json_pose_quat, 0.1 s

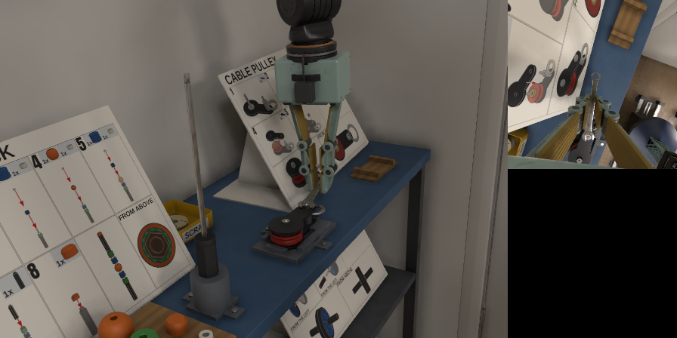R 740 -365 62, -3 -1 -100, -98 -19 3, 12. Camera 272 506 495, 54 -75 -38, -83 -56 -7
{"arm": {"position": [0.740, -0.365, 0.062], "rotation": [0.013, 0.770, -0.637, -0.010], "gripper": 0.012}}

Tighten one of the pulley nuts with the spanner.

{"arm": {"position": [0.730, -0.366, 0.061], "rotation": [0.013, 0.737, -0.675, -0.011], "gripper": 0.000}}
